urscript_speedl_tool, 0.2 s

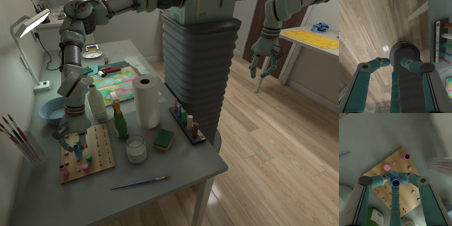R -336 537 442, -19 96 -21, -76 -1 65, 18, tips 0 -17 146, 14 9 146, -14 8 146. L 363 377 706, 0 100 1, -80 1 -60, 28, tips 0 22 147, 19 -11 147, -19 -11 146. Base. Camera 648, 0 64 77, 100 0 0

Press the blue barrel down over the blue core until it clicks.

speedl(in_tool([-0.166, -0.163, -0.148, -0.14, -0.18, 1.00]), a=5) # right
rq_move(250) # right
set_thumb([0.000, 0.000, 0.000]) # right
set_index([0.000, 0.000, 0.000]) # right
set_middle([0.000, 0.000, 0.000]) # right
speedl(in_tool([0.000, 0.000, 0.000, 0.00, 0.00, 0.00]), a=5) # left
rq_move(205) # left
set_thumb([0.000, 0.000, 0.000]) # left
set_index([0.000, 0.000, 0.000]) # left
set_middle([0.000, 0.000, 0.000]) # left
set_base([0.000, 0.000, 0.00])
